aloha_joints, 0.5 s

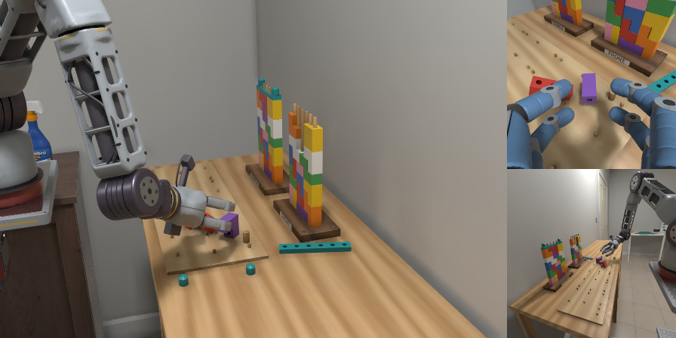R joints 57 45 119 71 65 -73, 675 -245 930, 62 61 -49, 70 -71 1, 42, tips 19 -29 147, 18 29 146, -18 28 146, -18 -29 146. Torso joints 453. Camera 498 -1220 1386, 24 91 -35, 96 -27 -4
[0.997, 0.787, 2.071, 1.232, 1.131, -1.272, 0.33, 0.019, -0.029, 0.147, 0.018, 0.029, 0.146, -0.018, 0.028, 0.146, -0.018, -0.029, 0.146, 0.453]

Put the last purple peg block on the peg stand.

[0.914, 0.834, 2.078, 1.322, 1.095, -1.315, 0.28, 0.019, -0.026, 0.146, 0.018, 0.026, 0.146, -0.018, 0.026, 0.146, -0.018, -0.026, 0.146, 0.453]
